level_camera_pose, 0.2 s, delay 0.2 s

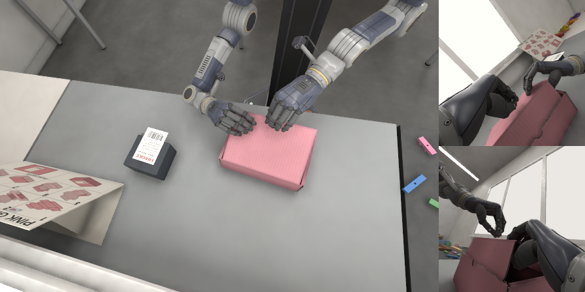R 26 556 288, 80 27 -53, 4 -91 -41, 6, tips 17 32 123, 25 53 123, 7 51 124, -8 49 117, -23 47 107. L 81 523 283, -42 85 -33, 66 53 53, 0, tips 14 -43 122, 22 -51 126, 3 -49 125, -13 -51 121, -28 -53 109. Base. Camera 682, -11 92 38, 99 11 0
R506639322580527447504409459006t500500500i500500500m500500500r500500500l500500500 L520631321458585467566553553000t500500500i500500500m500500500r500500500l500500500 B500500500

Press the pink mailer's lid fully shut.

R507640322580528447503410457000t501528488i501499499m498491495r498488493l501497498 L521635320459586468567552553000t501497499i499503499m501500500r500499500
